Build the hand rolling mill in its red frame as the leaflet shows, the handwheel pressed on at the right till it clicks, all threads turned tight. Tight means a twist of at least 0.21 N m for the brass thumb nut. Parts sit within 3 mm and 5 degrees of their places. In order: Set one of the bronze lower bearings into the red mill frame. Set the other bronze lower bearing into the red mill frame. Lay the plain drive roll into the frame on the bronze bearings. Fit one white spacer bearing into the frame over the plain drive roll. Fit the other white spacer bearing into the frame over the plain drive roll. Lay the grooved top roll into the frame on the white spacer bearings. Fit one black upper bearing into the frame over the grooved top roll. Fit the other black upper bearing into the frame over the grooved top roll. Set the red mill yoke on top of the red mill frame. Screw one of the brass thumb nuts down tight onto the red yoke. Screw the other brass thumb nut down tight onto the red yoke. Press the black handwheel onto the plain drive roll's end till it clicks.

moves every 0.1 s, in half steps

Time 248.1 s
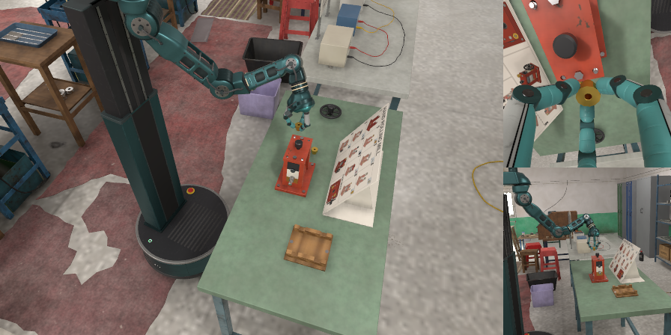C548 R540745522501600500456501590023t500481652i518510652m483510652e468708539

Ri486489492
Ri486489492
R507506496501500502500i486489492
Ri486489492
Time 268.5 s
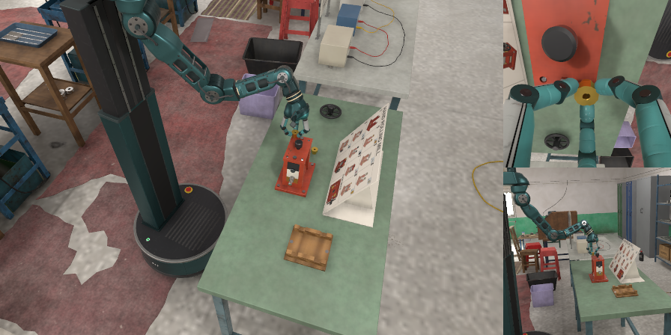C548 R539756523500600501435499576023t500480652i516510651m483510651e460712539

R497500502498606501500t500516492i483490490m518489489
R497500502498606501500i482489490m519489489
R496500500498606501500
R494498501500602500500i482489490
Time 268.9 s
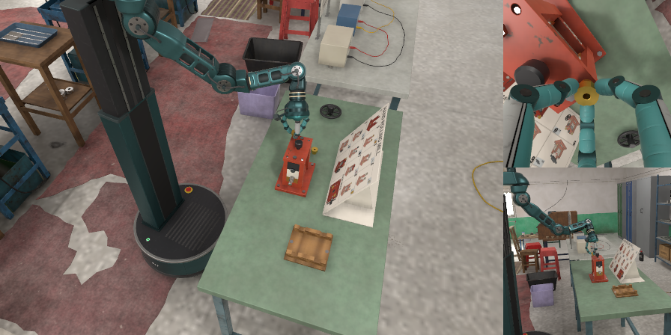C548 R539756523500600500507500600022t500480652i516509651m483510651e472702541

R494498501500596500500t500513494i486491492m515491491
R491498501501576502500t500505498i494497497m506496497
R491496501501552502500t500499500i501500500m499500500
R491496501500508500500
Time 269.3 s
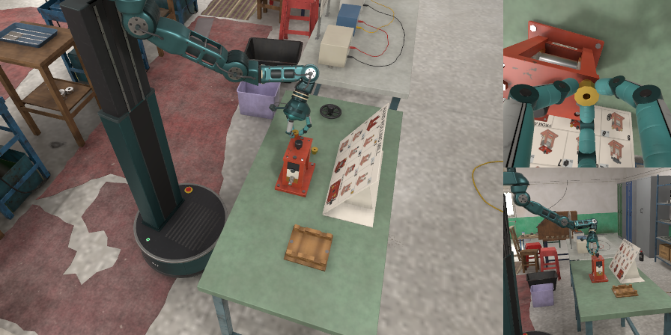C548 R539756523500600500556500583023t500480652i517510651m482510651e482688539

R491496501500468500500t500498500i501501500m499501500
R494498501500430500500t500498500i501501500m498501500
R494498501501406497500
R494498501501396497500
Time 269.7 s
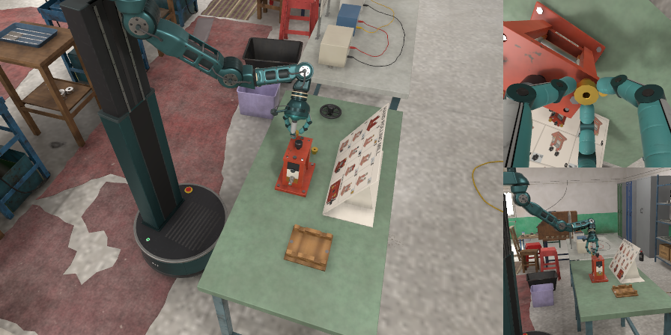C548 R539756523500600501520499598029t500477652i519511652m480511652e474699541

R494498501499394498500i501501500
R496500500499394498500t500499500i502501500m499501500
R494502499500394500500
R496502498500394500500
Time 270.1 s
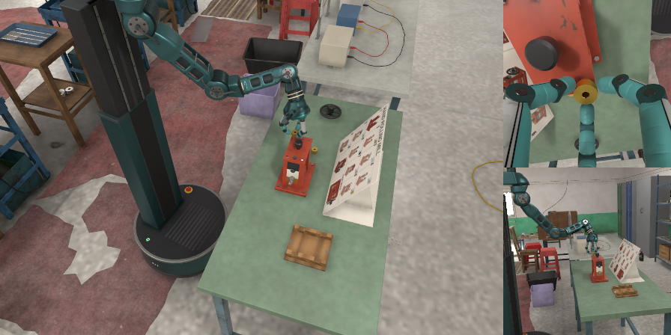C548 R539756523499600501445499583031t500476652i521512652m479512652e463710539

R497502499499396498500t500501501i500500501m500500501
R496502500501418497500t500504501i497499501m503498501
R496502500501448497500
R496502500500490500500t500505500i496498500m504497500
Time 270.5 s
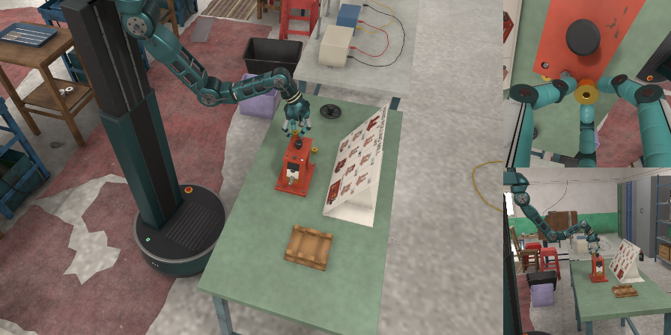C548 R539756523500600500407500538028t500478653i519511653m481511653e457715536

R496504500500532500500t500504499i498499499m503499499
R497502502500570500500t500508496i492495496m509495495
R495502503500594500500t500513493i485492492m516491491
R497500502500604500500t500517492i483490490m519489489
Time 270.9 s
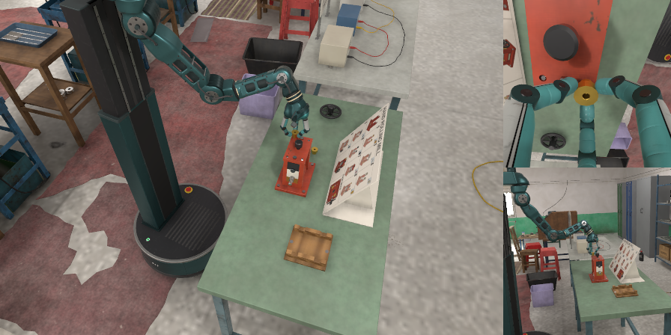C548 R539756523500600501432500573024t500479653i517510651m482510652e460712539

R497500502498606501500t500518491i482490489m520489488
R497498502498606501500
R496498500498606501500
R496498500500602500500i483490490
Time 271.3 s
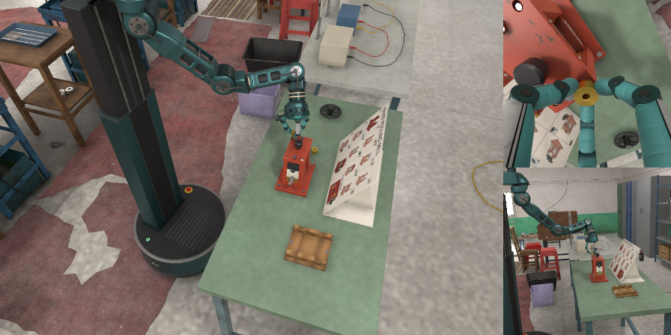C548 R539757523500600500503500600022t500480652i516509651m483510651e471702541

R493496500500598500500t500516492i484491491m517490490
R493496500501582502500t500507497i493496496m508495496
R490496499499558503500t500499500i500500501m500500501
R491494501500518500500i501500500m499501500
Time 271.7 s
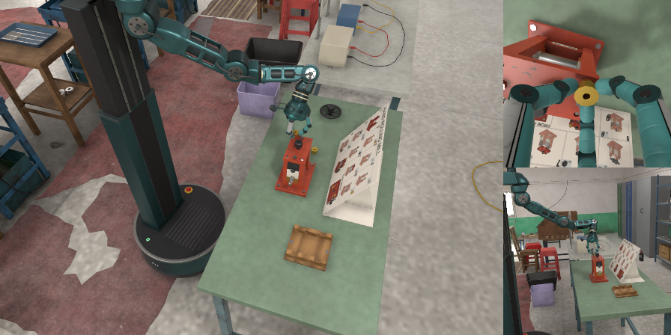C548 R539757523499600500555500583024t500479652i517510651m483510651e482688539

R491494501502476499500t500498500i501500500m498501500
R491496501502438499500t500498500i501501499m498501499
R494498501499412498500
R494500501499400498500t500498500
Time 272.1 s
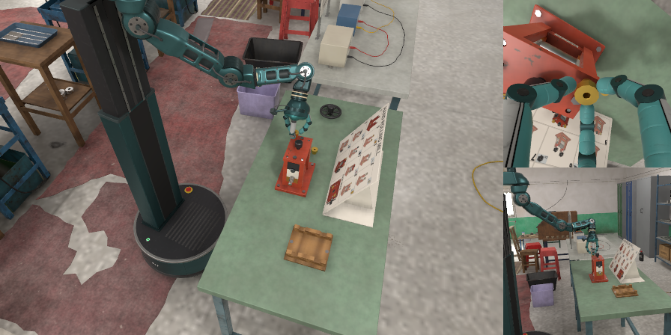C548 R539756523500600501525499597029t500476652i519511651m480511651e475698541

R494500501499396498500i501501500m499501500
R496500500499394498500i502501501m498501501
R496500500500394500500t500499500i502501501
R494502499500396500500i502501501
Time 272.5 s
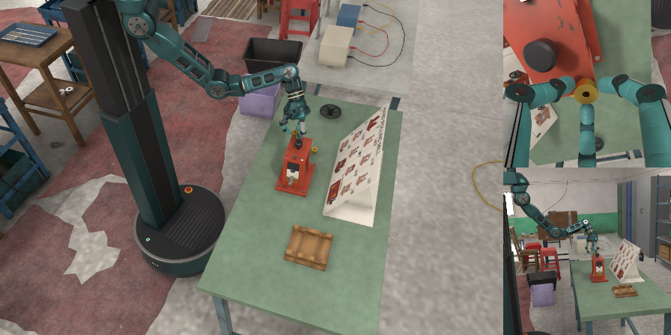C548 R539756523499600500449499586032t500475652i520512652m479512652e463710540

R494502499501396497500t500501500
R497502499501410497500t500505500i497498500m504498500
R497502499499436498500
R496502500500464500500t500505500i496498500
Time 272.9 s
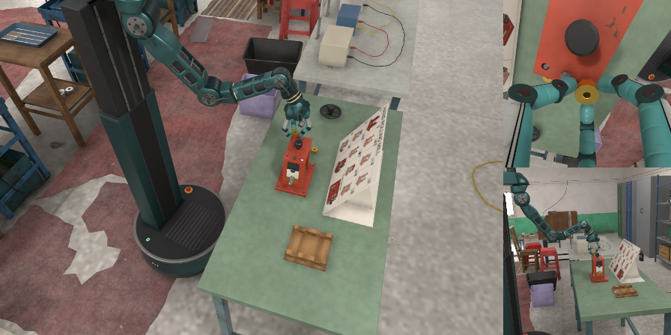C548 R539756523500600500408500539028t500478653i519511652m481511652e457714536

R496502500500486500500t500501500i499499500
Rt500506497i494497497m506497497
Rt500510495i489494494m512493494
Rt500513494i486492492m515491492
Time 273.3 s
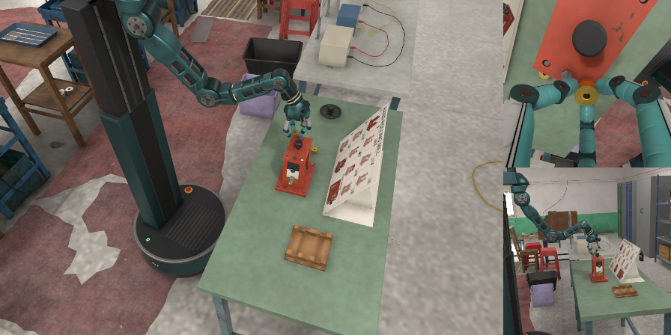C548 R539756523500600500406500533023t500480652i517510651m482510652e456715536

R497500502500514500500
R497500502500534500500
R495500503500562500500
R495500503500588500500
